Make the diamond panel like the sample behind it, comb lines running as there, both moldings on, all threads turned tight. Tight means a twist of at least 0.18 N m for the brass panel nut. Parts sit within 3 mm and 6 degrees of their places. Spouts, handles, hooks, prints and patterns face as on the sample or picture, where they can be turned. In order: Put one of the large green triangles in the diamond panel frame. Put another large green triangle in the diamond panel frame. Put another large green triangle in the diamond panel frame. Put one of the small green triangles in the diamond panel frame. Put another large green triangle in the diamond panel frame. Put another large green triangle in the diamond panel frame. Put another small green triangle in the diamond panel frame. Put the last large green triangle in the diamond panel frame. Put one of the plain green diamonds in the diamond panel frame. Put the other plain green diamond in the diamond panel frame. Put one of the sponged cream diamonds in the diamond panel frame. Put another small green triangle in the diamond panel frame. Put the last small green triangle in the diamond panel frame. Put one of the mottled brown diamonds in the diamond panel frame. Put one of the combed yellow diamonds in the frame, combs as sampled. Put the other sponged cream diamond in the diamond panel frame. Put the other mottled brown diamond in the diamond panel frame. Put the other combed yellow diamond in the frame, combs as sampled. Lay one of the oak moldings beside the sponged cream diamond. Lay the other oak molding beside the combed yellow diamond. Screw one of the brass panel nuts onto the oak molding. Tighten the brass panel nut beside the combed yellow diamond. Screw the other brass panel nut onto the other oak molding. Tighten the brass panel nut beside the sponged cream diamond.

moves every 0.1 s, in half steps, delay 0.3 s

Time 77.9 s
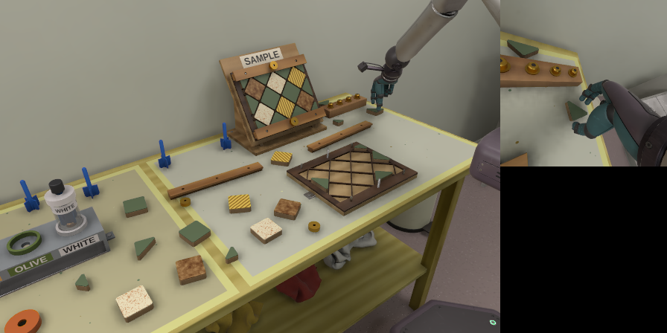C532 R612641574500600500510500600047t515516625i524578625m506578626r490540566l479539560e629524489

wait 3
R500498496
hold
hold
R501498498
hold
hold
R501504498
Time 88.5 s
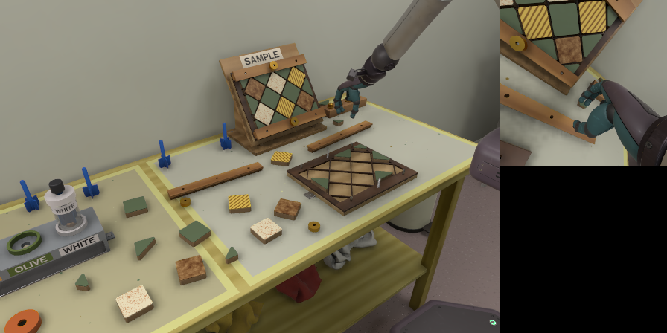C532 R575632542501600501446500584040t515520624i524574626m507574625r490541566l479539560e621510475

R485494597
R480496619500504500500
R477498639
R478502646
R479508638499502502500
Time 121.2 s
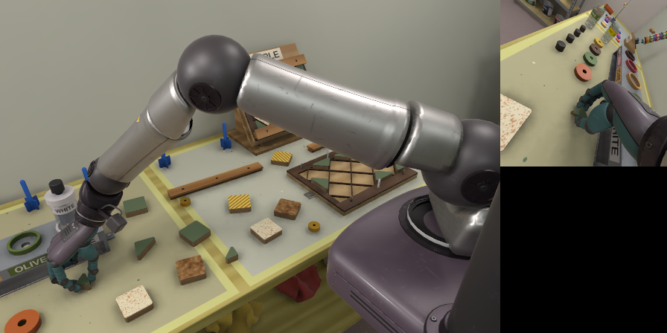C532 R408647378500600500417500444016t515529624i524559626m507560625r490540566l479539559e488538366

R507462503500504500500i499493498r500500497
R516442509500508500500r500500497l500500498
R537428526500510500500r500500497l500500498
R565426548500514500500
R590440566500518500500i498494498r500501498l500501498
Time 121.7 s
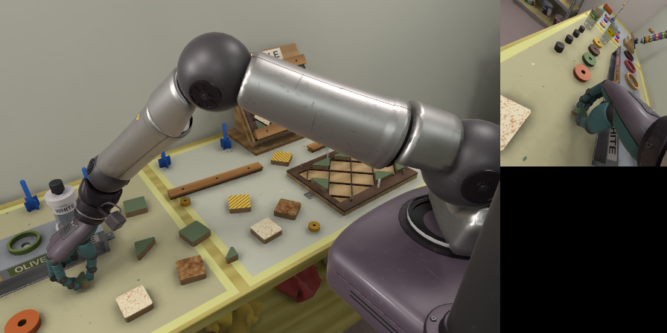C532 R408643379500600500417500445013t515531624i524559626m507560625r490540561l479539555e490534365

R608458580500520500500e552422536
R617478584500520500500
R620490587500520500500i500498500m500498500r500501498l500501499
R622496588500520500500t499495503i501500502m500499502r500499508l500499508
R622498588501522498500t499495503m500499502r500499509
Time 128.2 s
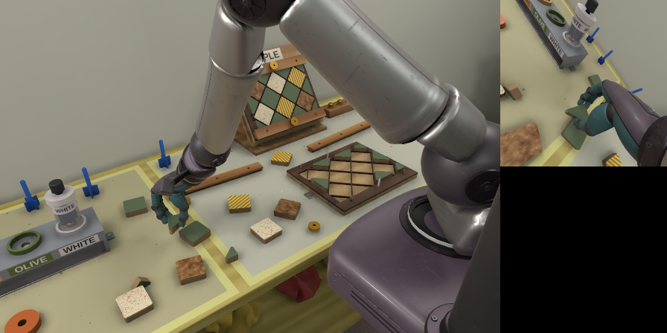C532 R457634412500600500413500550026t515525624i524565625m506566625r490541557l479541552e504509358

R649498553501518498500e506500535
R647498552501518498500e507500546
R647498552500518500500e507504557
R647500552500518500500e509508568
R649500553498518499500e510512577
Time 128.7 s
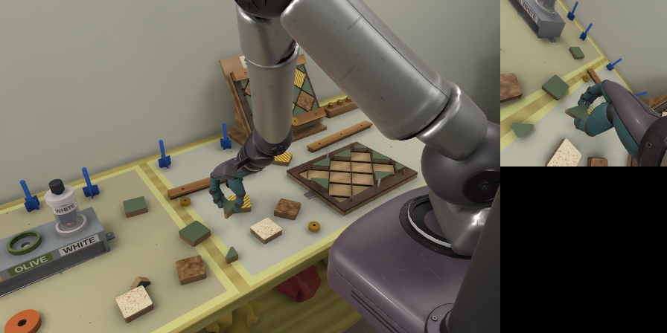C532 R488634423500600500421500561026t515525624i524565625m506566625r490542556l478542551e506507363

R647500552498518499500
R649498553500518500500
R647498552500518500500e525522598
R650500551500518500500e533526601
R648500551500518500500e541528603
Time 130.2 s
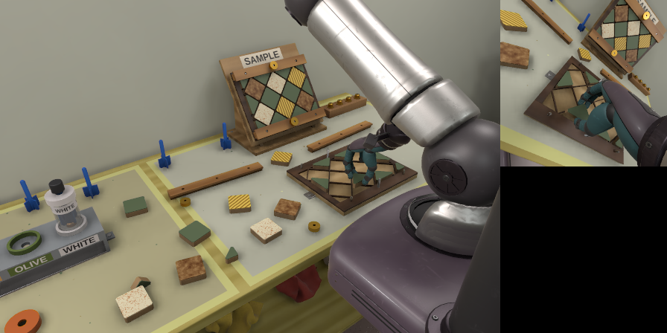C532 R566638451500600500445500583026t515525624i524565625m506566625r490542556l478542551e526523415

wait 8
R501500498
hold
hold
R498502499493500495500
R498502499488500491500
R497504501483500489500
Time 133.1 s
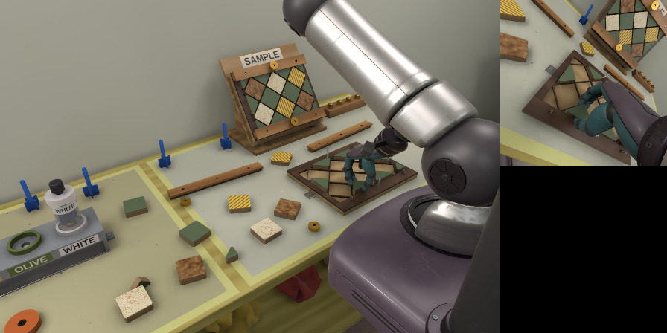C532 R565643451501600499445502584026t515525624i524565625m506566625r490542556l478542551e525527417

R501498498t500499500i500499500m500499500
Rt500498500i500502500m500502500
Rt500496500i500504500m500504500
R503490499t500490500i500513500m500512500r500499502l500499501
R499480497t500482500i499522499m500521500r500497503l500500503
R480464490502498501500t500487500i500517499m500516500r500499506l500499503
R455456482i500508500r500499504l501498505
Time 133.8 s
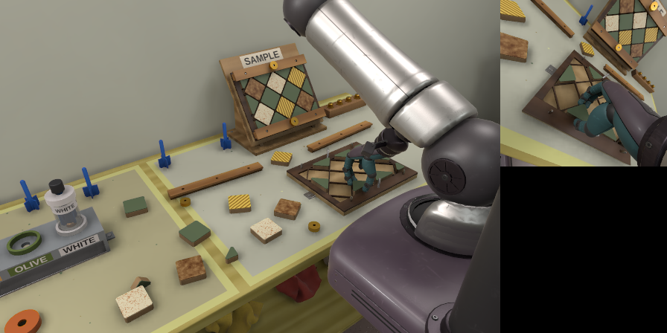C532 R565643451501600499445502584033t515521624i524569626m506569625r490542556l478542551e525527417

R418458467502496501500r500500503l501498504e458446421
R390470458500494500500r500500502l500500503e444450402
R369482450500492500500r500500502l500500502e440458392
R362492447500490500500r500500502l500500502e443464389
R361496444500490500500r500500502e451468390
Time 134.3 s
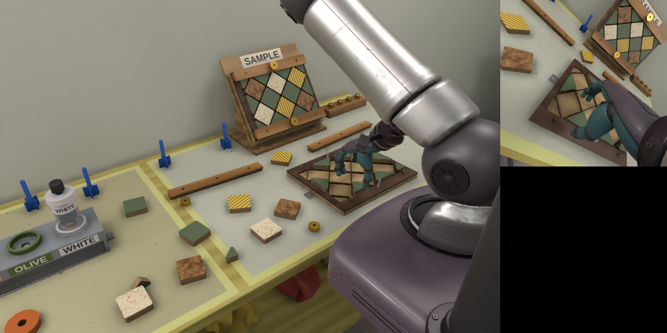C532 R557636448501600499444501583066t515506624i524588626m506587625r490540562l479539557e520517405

R358498445499492502500r500500502e458474390
R358498445499492502500
R358500445501492503500
R358500445502490501500
R361500444502490501500e483490407
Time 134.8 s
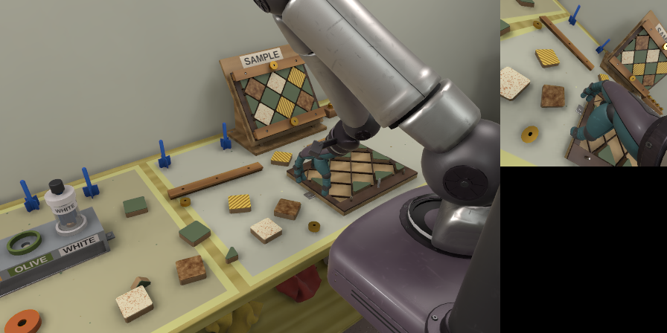C532 R527634438501600499439501579066t515506624i524588626m506588625r490540566l478539559e509510382

R360498446500490500500e487494413
R360498446499492502500
R359498448499492502500
R360502446501492503500
R369506450502492501500
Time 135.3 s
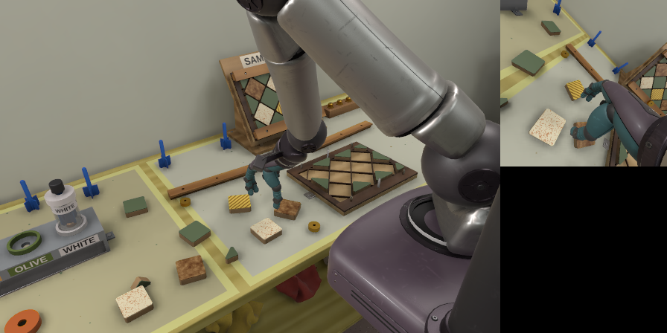C532 R497635427501600500433501575066t515506624i524588626m506588625r490540566l478539559e505508363

R383512453502492501500
R405520462
R429528472499496502500e471536475
R459530484e471536482
R482526491
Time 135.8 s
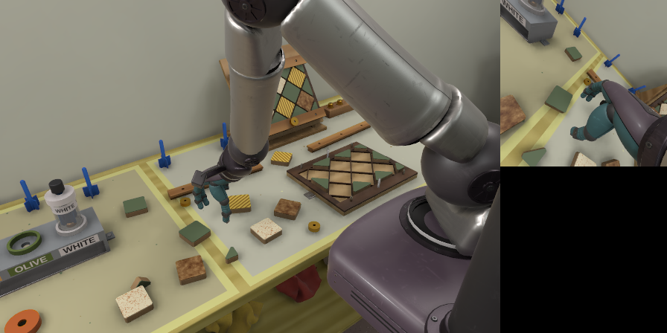C532 R469636417500600500429500571066t515506624i524588626m506588625r490540566l478539559e503510354

R494514498
hold
hold
hold
hold
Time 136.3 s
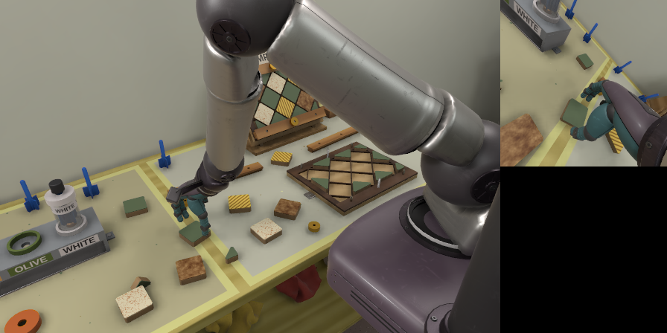C532 R461641414500600500429500570066t515506624i524588626m506588625r490540566l478539559e498516352

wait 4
R504498500
hold
hold
hold
R503504499
R503510499500498500500
R503518499
R503522499
R503520499
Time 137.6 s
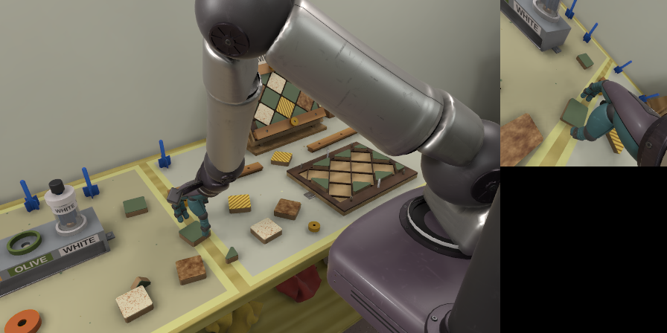C532 R461642414500600500428500570066t515506624i524588626m506588625r490540566l478539559e498516351

R503516499
hold
hold
R502500501
hold
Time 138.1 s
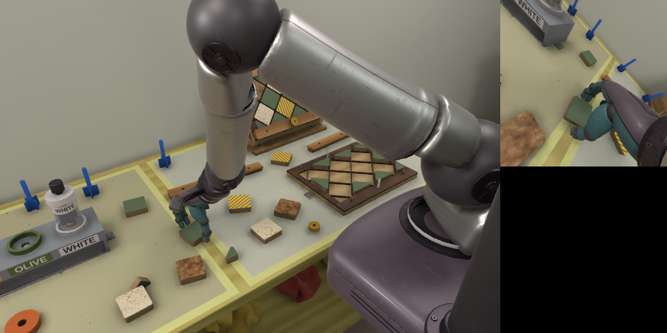C532 R461646414500600500428500569066t515506624i524588626m506588625r490540566l478539559e495520351

hold
Rt500506500i500496500m500495500
R503500499
Rt500505500i500496500m500495500
Rt500504500i500496500m500495500
Rt500504500i500495500m500495500
Rt500499500i500495500m500500501
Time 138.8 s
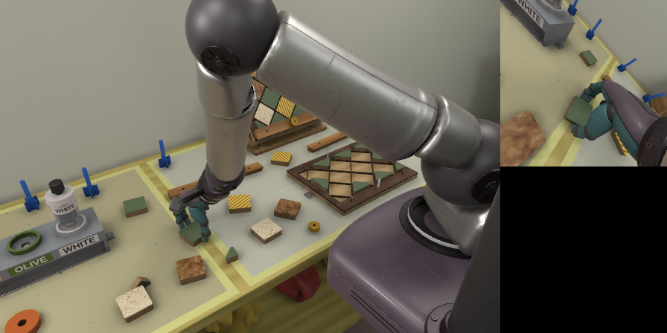C532 R461646414500600500428500569056t515512624i524583626m506582625r490540566l478539559e495521351

Ri500499500m500501500
Rt500505500i500499500m500498500
Rt501511499i500497499m500495499r500500498l501500498
Rt501513499i499495499m500494499r500500497
R502494501r500500497l501500497
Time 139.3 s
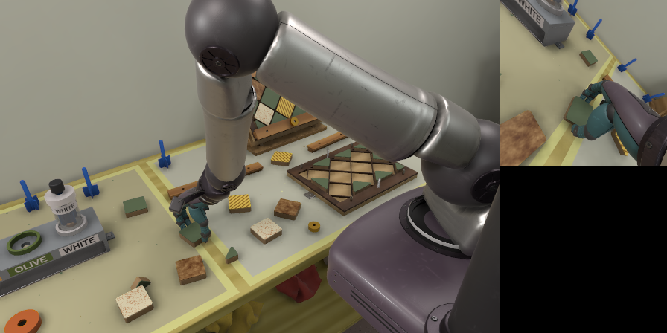C532 R461646414500600500428500569053t515512624i524580626m506580625r490540566l478539559e495521351

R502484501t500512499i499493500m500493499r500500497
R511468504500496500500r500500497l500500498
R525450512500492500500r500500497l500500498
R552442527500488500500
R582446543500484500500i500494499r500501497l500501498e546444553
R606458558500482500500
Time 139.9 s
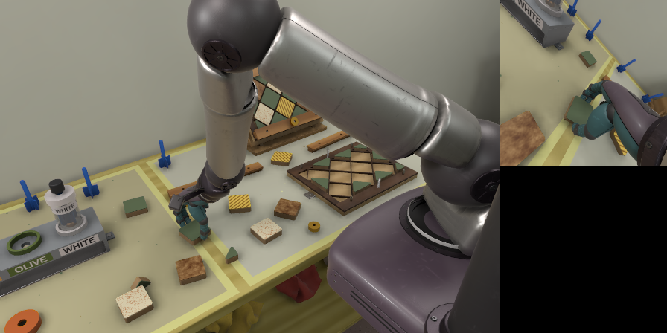C532 R462644414500600500427500569051t515513624i523580626m507580625r490540561l479540555e498516353

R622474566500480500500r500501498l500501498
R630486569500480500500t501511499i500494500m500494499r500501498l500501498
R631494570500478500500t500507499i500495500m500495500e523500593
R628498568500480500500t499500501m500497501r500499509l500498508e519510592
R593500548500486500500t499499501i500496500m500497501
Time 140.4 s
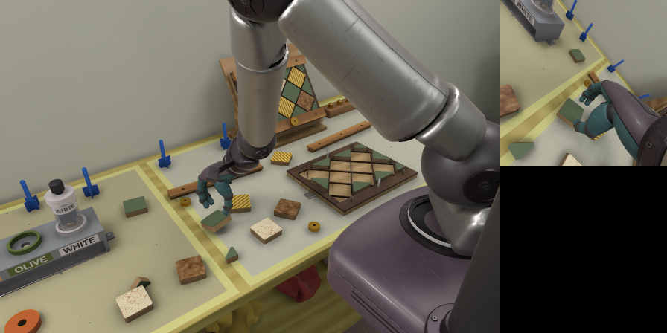C532 R480634425500600501419500559034t515524623i523574625m506574624r490541558l479541552e507508367

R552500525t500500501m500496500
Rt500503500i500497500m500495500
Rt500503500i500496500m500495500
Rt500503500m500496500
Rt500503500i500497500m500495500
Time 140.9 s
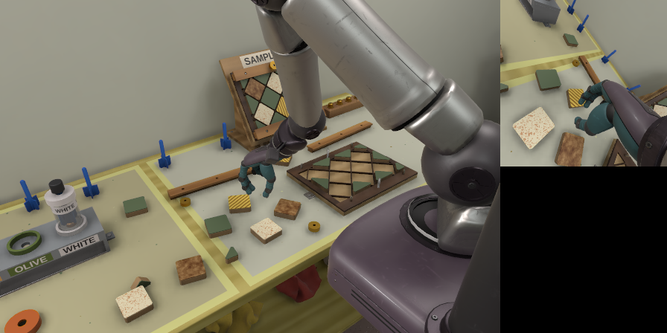C532 R500634435500600501413500550025t515528624i524568625m506567625r491540566l478539560e509509379

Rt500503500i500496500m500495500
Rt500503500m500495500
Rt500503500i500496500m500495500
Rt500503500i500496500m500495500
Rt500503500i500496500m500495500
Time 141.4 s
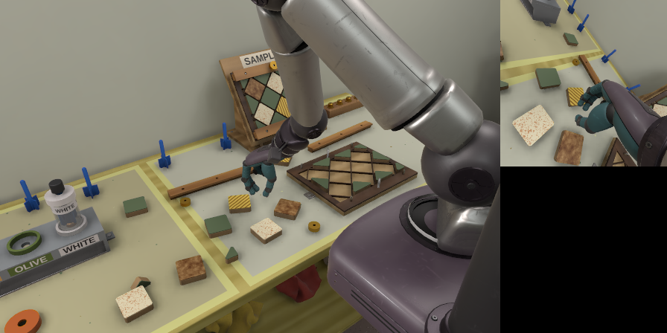C532 R500634435500600501414500550014t515532624i524562625m506560625r490540566l478539560e509509379

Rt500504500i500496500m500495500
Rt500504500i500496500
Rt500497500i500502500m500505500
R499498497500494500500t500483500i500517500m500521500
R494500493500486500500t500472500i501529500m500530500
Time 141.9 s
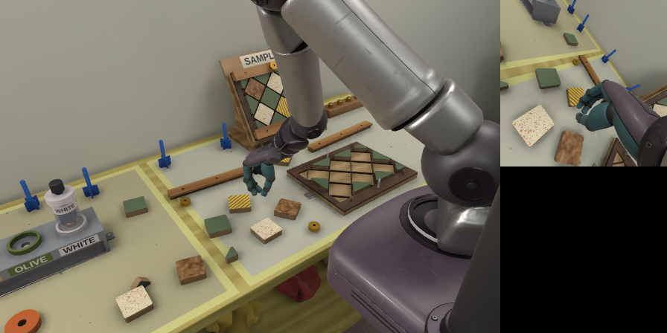C532 R500634435500600501414500550002t515537624i524556625m506552625r490540566l478539560e509509379

R482500486500476500500t500474500i500527500m500524500
R470502479500466500500m500517500
R454504471499454502500
R441506464499442502500
R433506458499436502500e483520500
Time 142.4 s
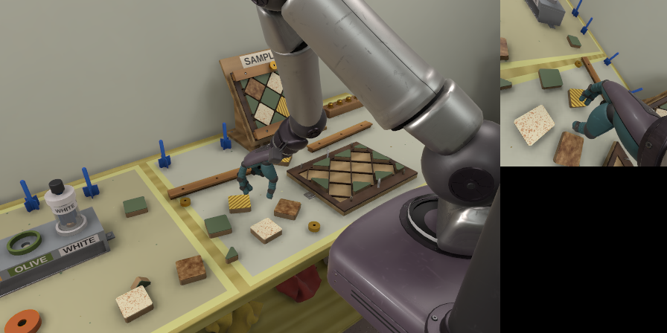C532 R497634433500600501408500540061t515509624i524586625m507583625r490540566l478539560e509509380

R429508457500432500500
R432508455500434500500
R438510460500438500500
R449512467500450500500
R459516473498462499500
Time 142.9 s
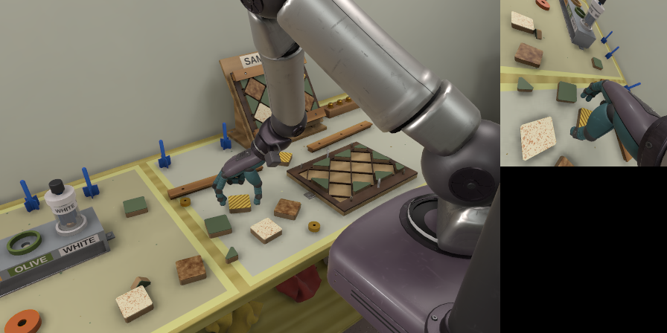C532 R483636425500600501400500496066t515506624i524587625m507587626r490540566l478539560e506513380

R471520480497476501500
R487520490499486502500
R497514497
hold
hold
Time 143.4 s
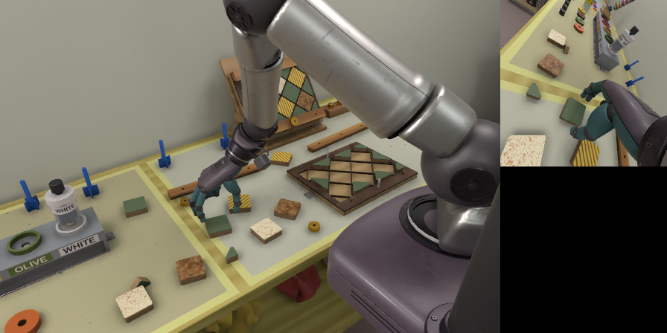C532 R475640420500600500405500470066t515506624i524587625m507587626r490540566l478539560e503518380

R502500501500500500500
hold
hold
hold
R503504499
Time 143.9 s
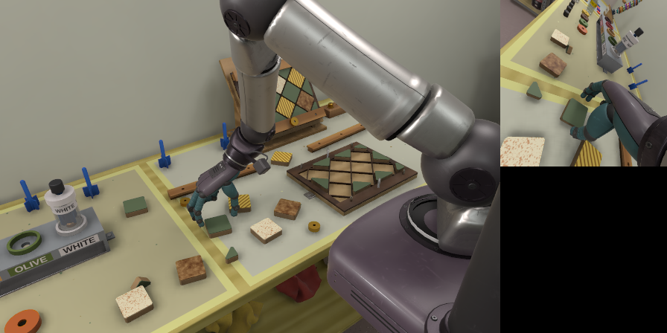C532 R474641420500600500405500468066t515506624i524587625m507587626r490540566l478539560e502518381

R503510499
R503518499
R503522499500498500500
R503522499
R503516499
hold
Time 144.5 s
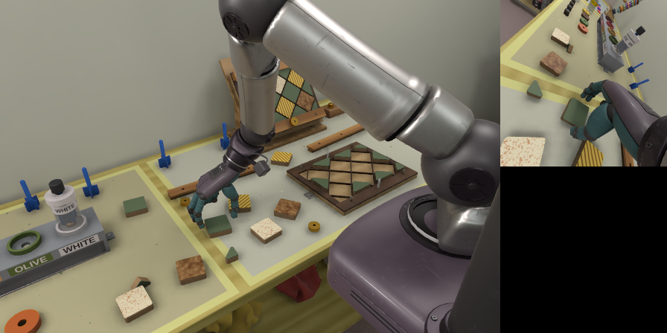C532 R474643420500600500405500468066t515506624i524587625m507587626r490540566l478539560e501520382

R503502499
hold
hold
R500500500t500507500i500495500m500495500
hold
Ri500495500m500495500
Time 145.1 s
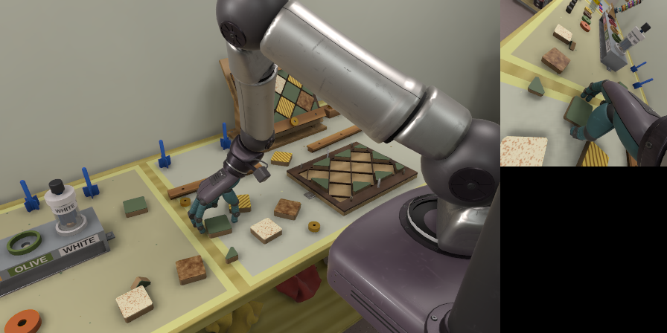C532 R474646420500600500405500468066t515506624i524587625m507587626r490540566l478539560e501522383

R503500499t500504500i500495500m500495500
Rt500504500i500495500m500495500
Rt500499500i500499500m500499500
Rt500505500i500499500m500499499r500500499l501500499
Rt500510499i500497500m500497499r500500497l501500497
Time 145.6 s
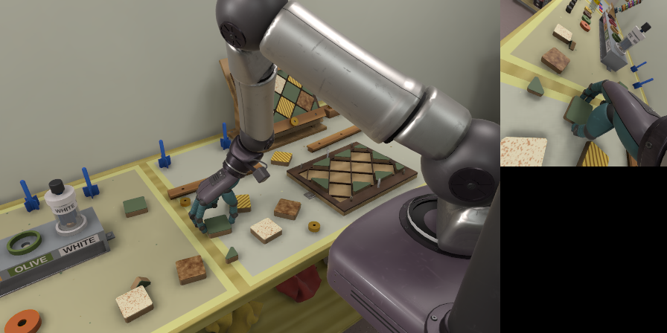C532 R474646420500600500405500468053t515512624i524580625m507580626r490540566l478539560e500522383

Rt501513499i499495500m500495499
Rt501511499r500500497l501500497
R502494501t501512499i499493499m499493499r500500497l501500497
R502484501500502500500
R511468504500504500500r499500497l500500498
R525450512500508500500m500494499r499500497l500500498
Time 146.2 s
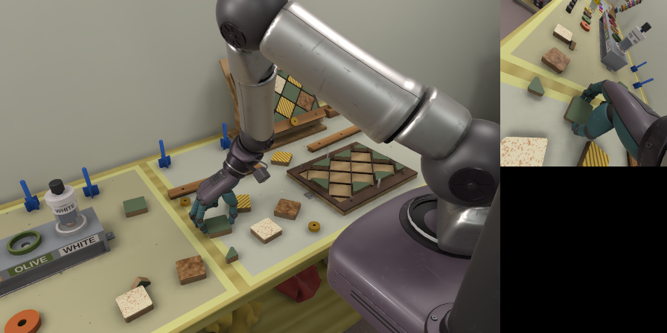C532 R474646420500600500405500468051t515514624i523580625m506580625r491540561l480539555e500522383

R552444527500512500500e525462497
R579448545500516500500r500501498l500501498
R604464557500520500500
R618478565500522500500
R625488569500522500500r500501499l500501499
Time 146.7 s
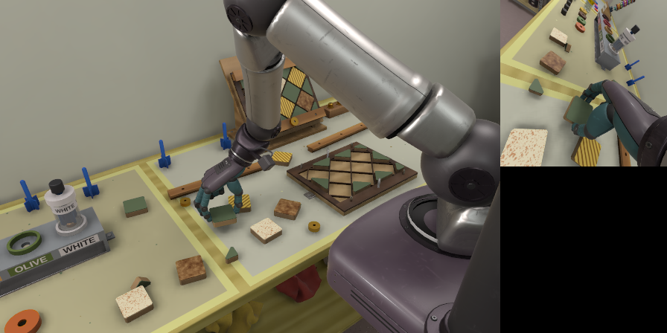C532 R481638424500600500404500474051t515514624i523580625m506580625r490540558l479540553e505516382

R627494570500522500500
R629498571500522500500e533516569
R629500571500522500500t500512499r500501499l500501499
R629500571500522500500
R628498573500524500500
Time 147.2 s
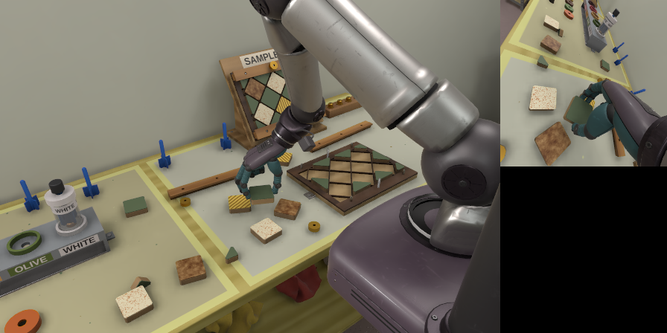C532 R506635438500600500401500489051t515514624i523580625m506580625r490541557l478541551e513515394

R629500571500524500500i500495500r499501499
R629498571500524500500
R624502567500522500500
R617504564500520500500e552534564
R602506556501516498500
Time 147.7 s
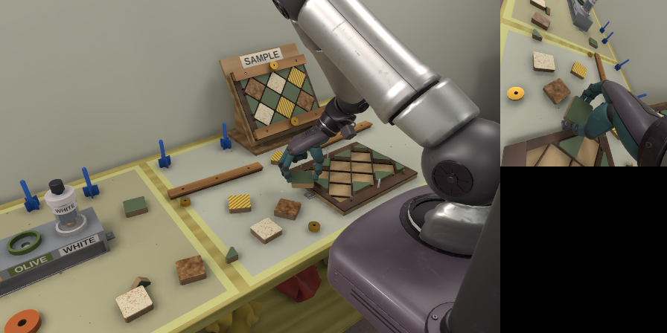C532 R533635453500600500400500506051t515514625i523580625m506580625r490542556l478542551e523519409

R585510547501514498500
R562514533501510498500
R539518520500508500500
R522522509
R509520504
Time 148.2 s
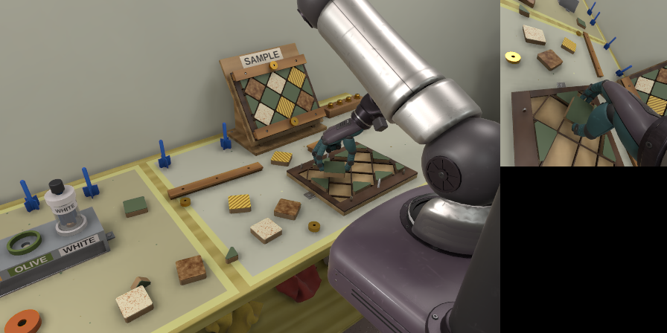C532 R554637464500600500402500518051t515514625i524580625m506580625r490543555l478542551e533526421

R504514500
hold
hold
hold
hold
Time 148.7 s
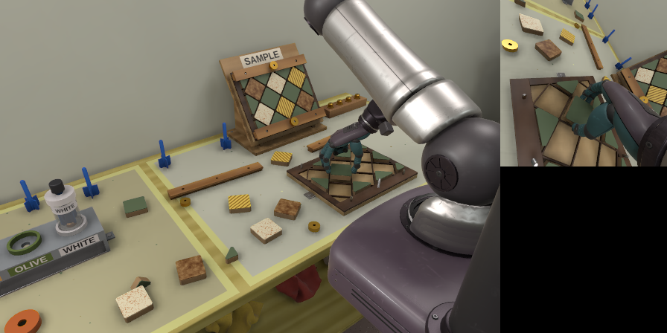C532 R557640465500600500402500520051t515514625i524580625m506580625r490543555l478542551e535529424

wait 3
R500500500
hold
R501500498504500495500
R501500498509498488500
R499502497510498485500
R499506497511498483500
R499510497509500488500
R499510497
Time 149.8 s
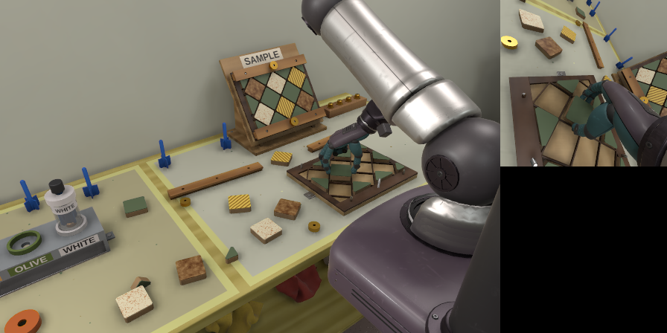C532 R557641466505600503402504519051t515514625i524580625m506580625r490543555l478542551e532528422

R497508497
R496504494
R496502494497500501500
R499502497496500505500
R504504501491500512500
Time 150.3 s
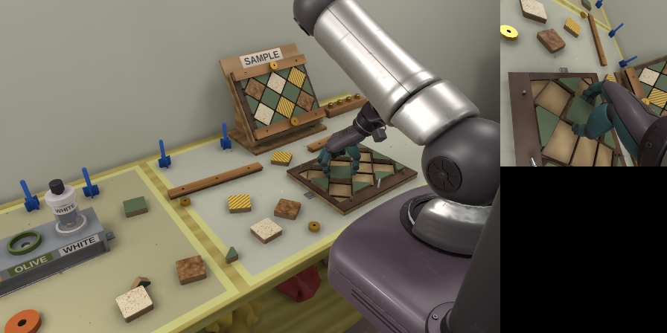C532 R556642465510599507402508520051t515513625i524580625m506580625r490543555l478542551e530528420

R507504503489500517500
R506504502490500515500
hold
R503500499
hold
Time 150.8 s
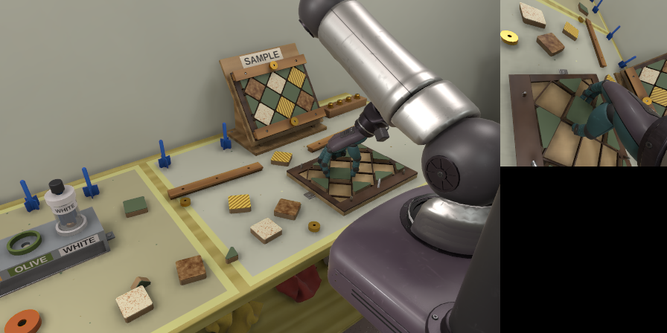C532 R556643465502600502402502519051t515513625i524579625m506580625r490543555l478542551e534530424

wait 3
R501500498
hold
hold
Rt501507500i500497500m500498500
Rt501500500i500500501m500499500
R501498498t500498500i500502500m500502500
Rt500496500i500504500m500504500
R501488498t500493500i500507500m500508500r500499502l500499501
R496478499500498500500t500495500i500506500m500506500r500498506l501497503
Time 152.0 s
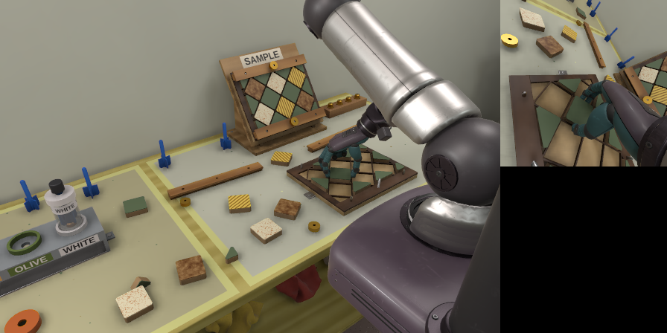C532 R556643465501600501402501520053t515512625i524580626m506580626r490543555l478542551e535530424

R476462495500496500500r500499505l500499504
R449454488500492500500r500499503l501499503
R410456481502488501500r500500502l501499505
R380468476500486500500r500500502e438468439
R360480472500484500500r500500502l500500504e431478436
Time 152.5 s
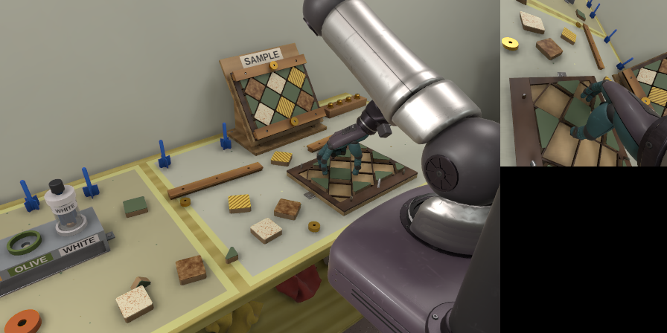C532 R554639465501600501402501518067t515506625i524588626m506588625r490541561l478540554e533526421

R350490470500482500500r500500502l500500502
R348496470499482502500r500500502
R348498470499480502500r500500502
R348498470499482502500r500500502
R348498470500482500500
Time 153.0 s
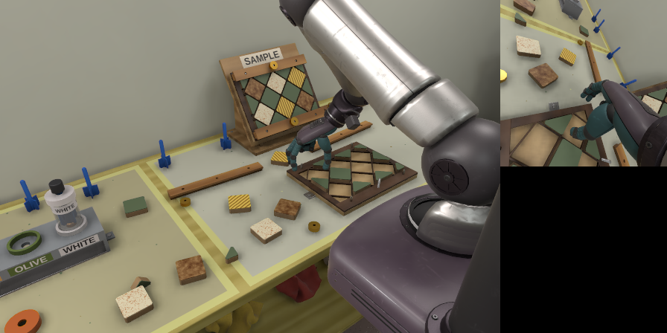C532 R528634461501600501400501507067t515506625i524588626m506588625r490541564l478539559e519521408

R348498471502482501500
R348498471502482501500
R350498470501482503500e455522456
R350498470499482502500
R350498470499480502500
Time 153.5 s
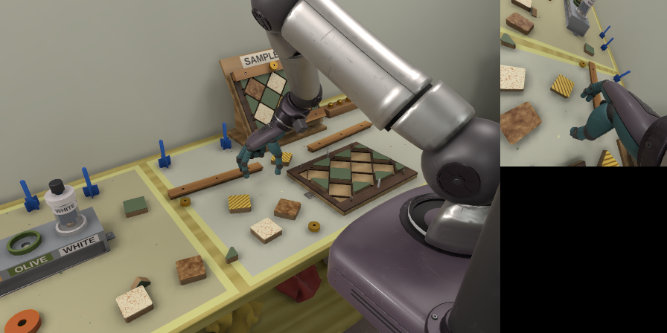C532 R492634454501600501400501492067t515506625i524588626m506588625r490540566l478539559e509521397

R350498470500480500500
R350498470499482502500
R350498470499482502500
R350498472501482503500
R352500471502482501500
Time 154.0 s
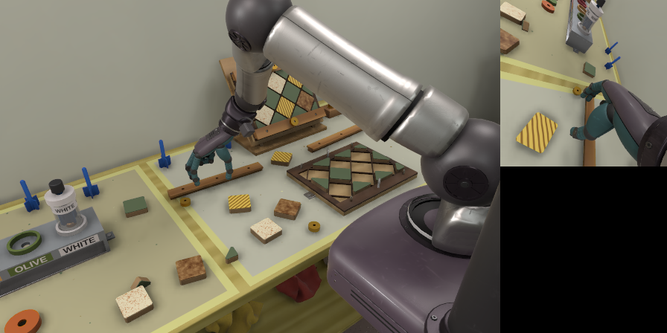C532 R463634449501600500402501480067t515506625i524588626m506588625r490540566l478539559e501528390

R359504471502484501500
R372512475499486502500
R396522480499488502500
R424530485499490502500
R456530491
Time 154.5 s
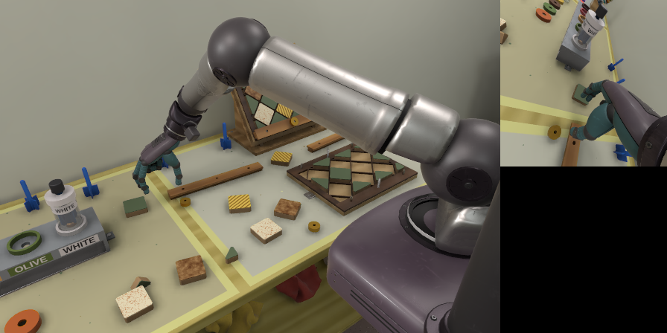C532 R432635444501600501405501467067t515506625i524588626m506588625r490540566l478539559e494542389

R480526496
R496516499
hold
hold
hold
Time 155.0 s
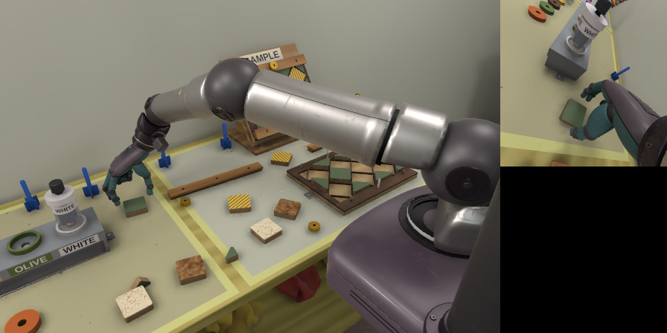C532 R418641442501600500407501462067t515506625i524588626m506588625r490540566l478539559e493554392

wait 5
R504496501
hold
hold
R503502499
R503508499
R503518497
